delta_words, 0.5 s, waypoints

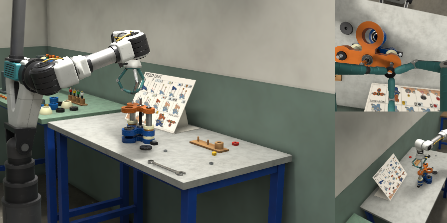R -165 447 2450, 0 100 0, -30 0 95, 18, tips 0 -16 166, 13 7 167, -12 8 167. Base. Camera 644, 0 21 98, 100 -1 0

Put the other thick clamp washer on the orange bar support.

R down 25 tipaway 0 close 15t500515491i481490488m516487489 B500500500
